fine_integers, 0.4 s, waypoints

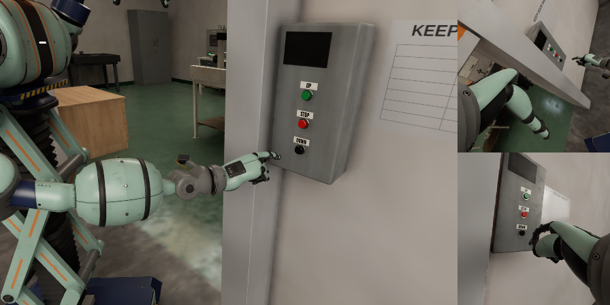R 703 -229 971, 56 57 -60, 76 -6 65, 0, tips 33 78 95, 29 110 121, 6 40 64, -10 38 59. L 406 -47 1370, -2 21 -98, -100 -10 0, 96, tips 15 12 123, 21 -106 124, 4 -106 125, -13 -107 122. Camera 571 -856 1297, 7 92 -39, 100 -7 3
70269,-22893,97133,17698,21089,13706,0,3302,7799,9489,2888,10992,12130,563,4041,6407,-955,3807,5894,40562,-4740,136974,-22159,20134,2393,9600,1501,1196,12309,2112,-10564,12424,397,-10617,12530,-1256,-10691,12154

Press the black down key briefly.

67911,-25288,97021,17690,21126,13733,0,3302,7796,9484,2896,10997,12125,577,4004,6472,-941,3724,5959,40719,-4671,136924,-22166,20141,2401,9600,1500,1196,12309,2112,-10563,12425,397,-10617,12531,-1257,-10692,12154
